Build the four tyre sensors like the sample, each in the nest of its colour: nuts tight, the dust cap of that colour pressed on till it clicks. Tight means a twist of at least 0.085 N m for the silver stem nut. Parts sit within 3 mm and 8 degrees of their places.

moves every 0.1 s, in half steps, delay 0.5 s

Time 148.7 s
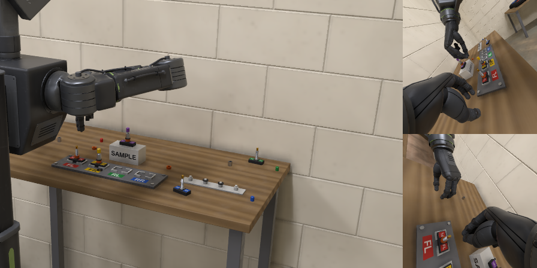C518 R402640685500600500470500595000t512536604i520542605m505543605r492534552l482533547e479578638 L365652695521598501402521495027t512481605i520441606m505441605r492466555l482467550e270579679

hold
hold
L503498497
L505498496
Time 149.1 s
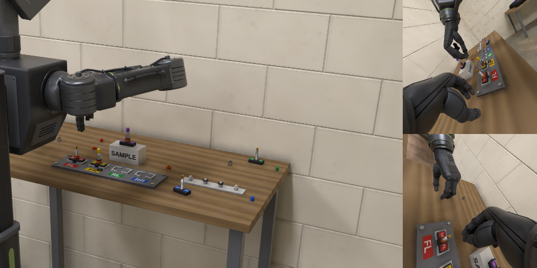C518 R402640684500600500470500595000t512536604i520542605m505543605r492534551l482534546e479578638 L365652695521598501402521495027t512481605i520441606m505441605r492466555l482467550e270580679

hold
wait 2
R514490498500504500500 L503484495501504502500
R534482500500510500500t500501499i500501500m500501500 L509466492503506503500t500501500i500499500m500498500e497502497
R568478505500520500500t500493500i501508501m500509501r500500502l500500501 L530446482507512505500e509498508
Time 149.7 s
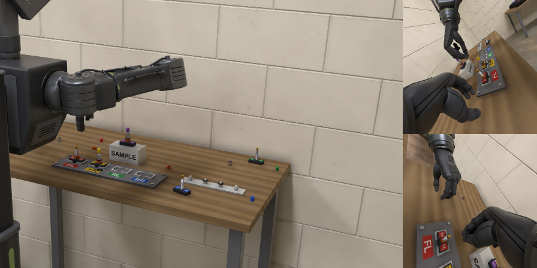C518 R402640684500600500470500595000t512536604i520542605m505543605r492534551l482534546e479578638 L366652695521598501402521495027t512481605i520441606m505441605r492466555l482467550e270580679

R599480507500528500500t500485500i502515500m500514500l500499502 L550434472509516508500m500499500e523494523
R623484510500534500500t500484500i500514500m500515500l500499503 L577436460512520508500e558484548
R637488511500536500500i499511499r500500502 L597446450512520508500
R641492513500536500500 L610462444512522508500
